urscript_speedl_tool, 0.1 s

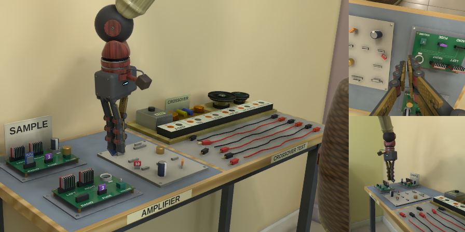R -108 406 1061, 4 100 8, -55 9 -83, 4. Camera 509, 2 30 95, 100 -6 0

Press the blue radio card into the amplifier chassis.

speedl(in_tool([0.053, 0.115, -0.006, -0.71, 0.09, 1.46]), a=5)
rq_move(255)
